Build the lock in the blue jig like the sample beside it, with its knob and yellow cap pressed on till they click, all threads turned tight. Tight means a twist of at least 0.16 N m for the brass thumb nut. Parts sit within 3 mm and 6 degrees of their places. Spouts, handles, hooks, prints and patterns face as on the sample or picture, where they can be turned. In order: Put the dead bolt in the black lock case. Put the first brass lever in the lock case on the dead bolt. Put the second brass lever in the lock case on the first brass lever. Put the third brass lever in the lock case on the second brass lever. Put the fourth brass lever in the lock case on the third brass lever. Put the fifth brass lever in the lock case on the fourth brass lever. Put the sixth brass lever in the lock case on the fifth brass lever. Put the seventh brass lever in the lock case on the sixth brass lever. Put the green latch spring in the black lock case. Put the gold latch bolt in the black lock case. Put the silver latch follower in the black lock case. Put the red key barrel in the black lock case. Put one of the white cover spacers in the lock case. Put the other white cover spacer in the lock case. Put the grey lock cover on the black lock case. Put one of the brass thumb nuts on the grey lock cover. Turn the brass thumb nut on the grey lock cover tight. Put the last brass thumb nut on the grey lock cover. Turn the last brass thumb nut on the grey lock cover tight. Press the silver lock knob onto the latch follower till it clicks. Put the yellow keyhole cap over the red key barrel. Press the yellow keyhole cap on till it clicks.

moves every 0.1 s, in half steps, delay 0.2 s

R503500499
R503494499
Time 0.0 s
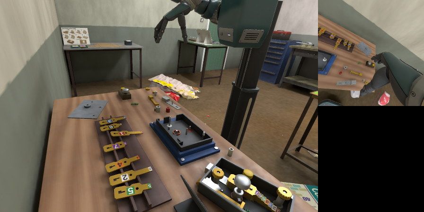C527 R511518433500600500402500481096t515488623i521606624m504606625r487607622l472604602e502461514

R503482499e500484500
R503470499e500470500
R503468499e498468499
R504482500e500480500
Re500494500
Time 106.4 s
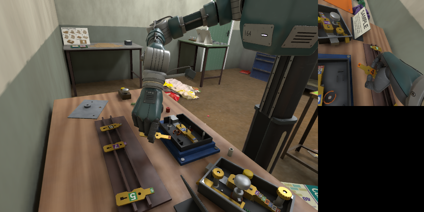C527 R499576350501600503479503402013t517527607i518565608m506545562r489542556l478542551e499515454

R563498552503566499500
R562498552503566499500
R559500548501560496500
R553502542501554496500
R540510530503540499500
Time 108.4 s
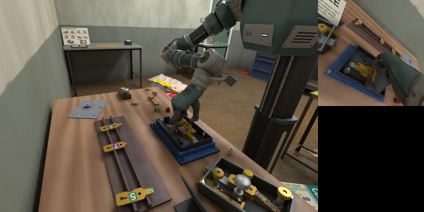C527 R523580371507600500411507455013t517527607i518565608m506545562r489542556l478542551e515538461

R504512500494498498500e502496516
R504514500e503496514
R503512499497500501500e503498508
R501510496
R503508499
hold
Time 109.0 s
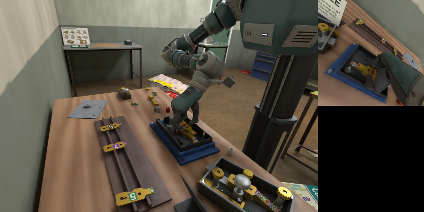C527 R523582371508600497411506454013t517527607i518565608m506545562r489542556l478542551e516537463

hold
hold
hold
hold
R501502498501500496500
R501502498502500494500
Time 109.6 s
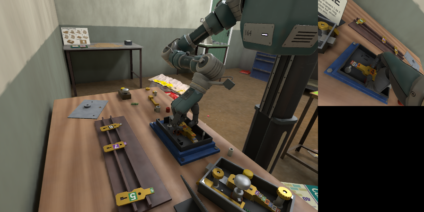C527 R523583371508600497411505454013t517527607i518565608m506545562r489542556l478542551e516538463

R501504498501500492500
R501504498501500492500
R501504498503500493500t499505496r500501500
R501504498503498493500
R501504498501498492500
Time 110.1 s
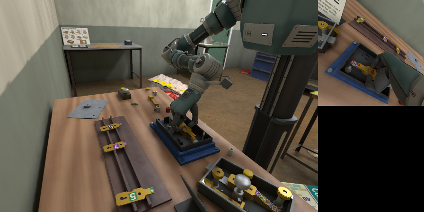C527 R523584371513599498412510454013t517527607i518565608m506545562r489542556l478542551e516537464

R501504498500500494500
R501504498502500494500
R501504498502500494500
R501504498502500494500
hold
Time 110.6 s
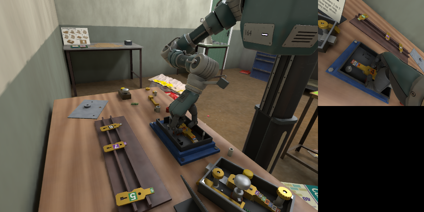C527 R524585371519598500413517454013t517527606i518566608m506545562r490543556l478542551e516537464

hold
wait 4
Rt499502499i500496499
Rt500501500i500499500
Rt500499500i500501500
Rt500498499i500502500
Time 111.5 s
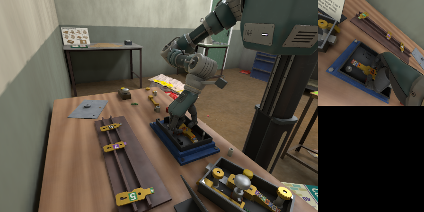C527 R524585371522598500413519454013t517527607i518566608m506545562r490543556l478542551e515537464

Rt500497500i500503500
Rt500496500i500504500
Rt499496500
Rt499496500
R504502500500500500500t499497500
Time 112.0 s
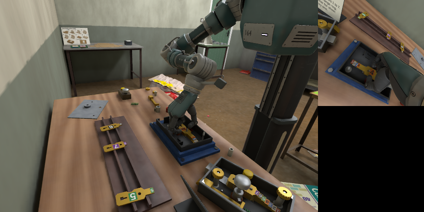C527 R523585371522598500413519454017t517524607i518568608m506545562r490543556l478542551e515537463

Rt499497500
hold
hold
hold
R503484499t500497501i499503500m500499505r500500503l501498503
R503466497499498502500m500498507r500499504l501497504
